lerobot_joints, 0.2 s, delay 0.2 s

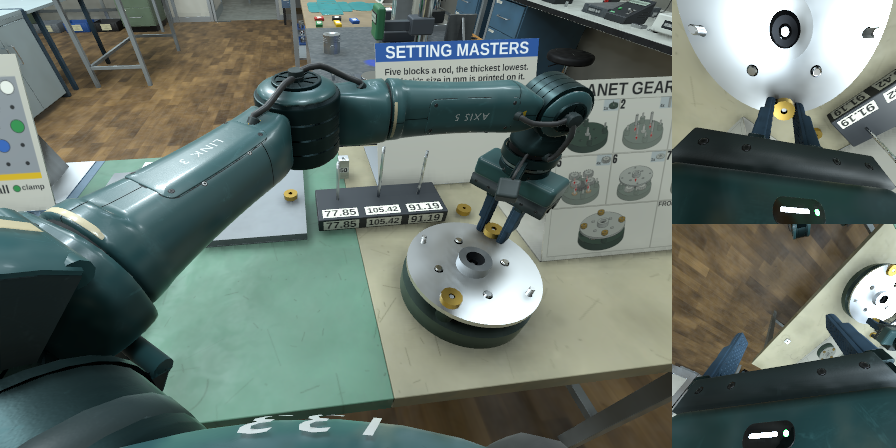R joints -16 134 38 100 -46 95 -146, 382 -291 335, 0 0 -100, 0 100 0, 110. L joints 91 6 -91 60 -90 89 -147, 556 10 81, 1 0 -100, 35 94 1, 26. Torso joints 375. Base. Head 30 43. Camera 100 42 447, 63 37 -69, 51 -86 0
{"right_j1.pos": -15.9, "right_j2.pos": 133.8, "right_j3.pos": 38.4, "right_j4.pos": 100.2, "right_j5.pos": -45.8, "right_j6.pos": 95.4, "right_j7.pos": -146.4, "right_grip.pos": 100, "left_j1.pos": 90.6, "left_j2.pos": 5.8, "left_j3.pos": -91.3, "left_j4.pos": 59.7, "left_j5.pos": -89.6, "left_j6.pos": 88.8, "left_j7.pos": -146.5, "left_grip.pos": 24, "t1.pos": 374.5, "forward.pos": 0.0, "left.pos": 0.0, "turn_left.pos": 0.0, "pan.pos": 30.5, "tilt.pos": 43.3}

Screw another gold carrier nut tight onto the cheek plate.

{"right_j1.pos": -16.0, "right_j2.pos": 133.8, "right_j3.pos": 38.4, "right_j4.pos": 100.2, "right_j5.pos": -45.8, "right_j6.pos": 95.4, "right_j7.pos": -146.4, "right_grip.pos": 100, "left_j1.pos": 90.6, "left_j2.pos": 5.6, "left_j3.pos": -91.5, "left_j4.pos": 59.7, "left_j5.pos": -90.0, "left_j6.pos": 88.9, "left_j7.pos": -167.9, "left_grip.pos": 16, "t1.pos": 374.4, "forward.pos": -0.1, "left.pos": 0.1, "turn_left.pos": 0.0, "pan.pos": 30.4, "tilt.pos": 43.3}
